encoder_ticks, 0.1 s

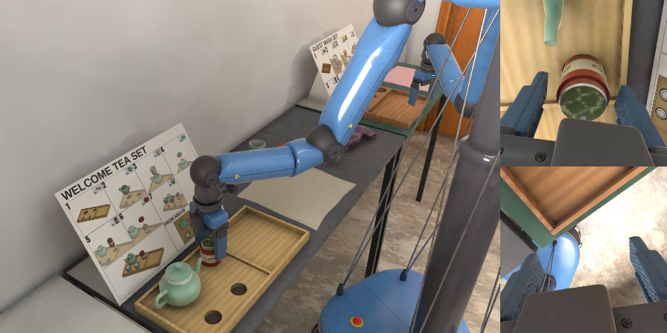R joints 24 0 114 0 -112 -24, 401 -361 121, 4 -2 -100, 0 -100 2, 94. L joints 85 21 76 0 -97 15, 123 699 66, 0 0 -100, 98 17 0, 74. Torso joints 746. Base. Camera -683 1070 863, 72 -44 -54, -51 -86 1
2324,2050,3347,2047,775,1771,94,3015,2289,2917,2049,940,2219,74,746,0,0,2048

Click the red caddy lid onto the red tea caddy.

2325,2050,3347,2047,776,1771,94,3015,2289,2928,2049,928,2219,74,746,0,0,2048
